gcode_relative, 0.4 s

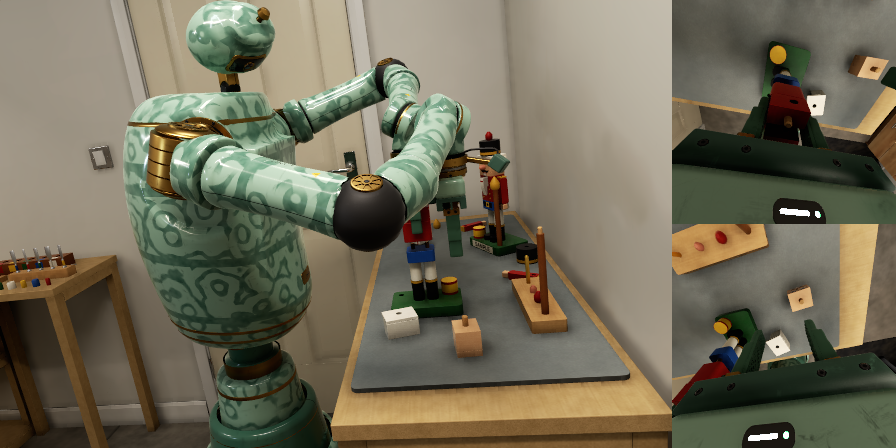R 454 -100 991, 0 0 -100, -2 -100 0, 56. L 388 47 994, 1 0 -100, -2 -100 0, 41. Base. Camera 425 -958 1255, -19 95 -23, 97 16 -15

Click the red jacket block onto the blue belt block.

T2 G91 G1 X1.3 Y-0.2 Z-2.6 A0.0 B0.0 C0.0 S1.0
